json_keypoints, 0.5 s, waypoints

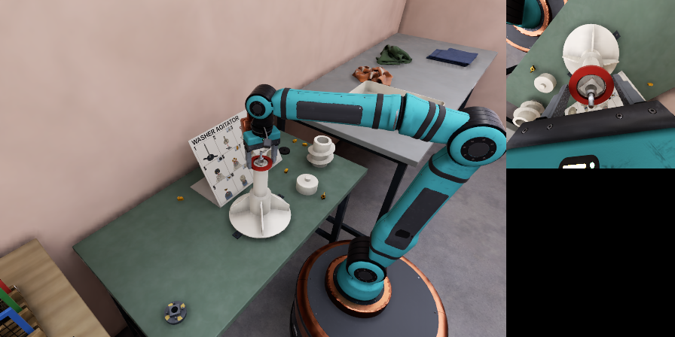R 473 108 277, 0 0 -100, 55 84 0, 79. Base. Camera 28 799 921, 44 -63 -64, -82 -57 0
{"arm": {"points": [473.0, 108.6, 396.6, 445.6, 66.7, 276.8, 499.8, 149.9, 276.5]}, "base": [0.0, 0.0, 0.000]}

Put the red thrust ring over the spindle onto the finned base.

{"arm": {"points": [500.4, 90.4, 372.3, 449.0, 66.4, 256.0, 502.0, 147.4, 256.1]}}
